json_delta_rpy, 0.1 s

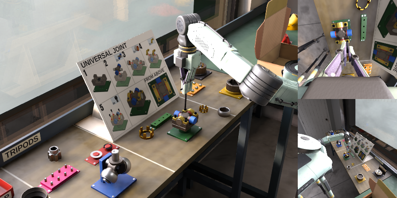R 632 21 172, 0 0 -100, 85 -53 0, 4. Base. Camera 498 1368 876, 17 -86 -49, -98 -20 0

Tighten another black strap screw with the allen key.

{"arm": {"position": {"x": -0.4, "y": 0.6, "z": 0.1}, "rotation": {"roll": 0.0, "pitch": 0.0, "yaw": 6.0}, "grip": 0.00}}
